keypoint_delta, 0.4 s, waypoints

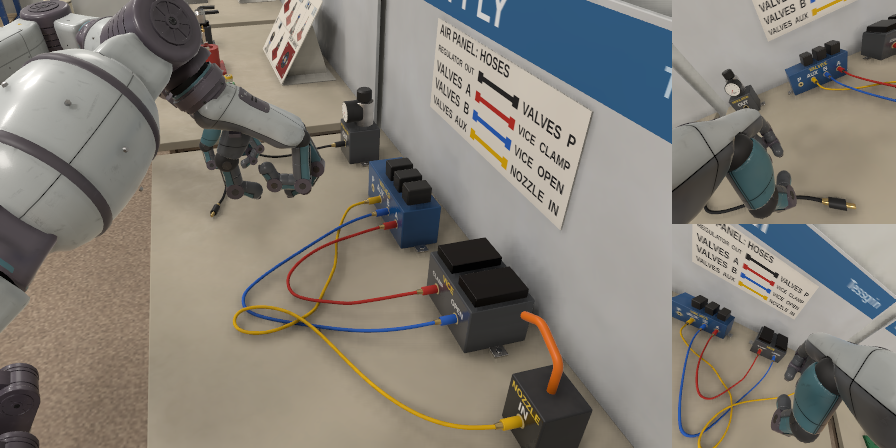R -87 393 638, 0 100 0, 100 0 7, 14, tips 24 34 133, 26 82 135, 8 54 93. L -236 608 1119, 3 99 -17, -93 -3 -36, 14, tips 24 -34 133, 26 -82 135, 9 -54 93. Base. Camera 678, 0 56 83, 100 1 0

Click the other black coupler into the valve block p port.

R500500500495500499504500500t500500500i500500500m500500500 L468541448481502514494500481t500500500i500499500m500500500 B500500500
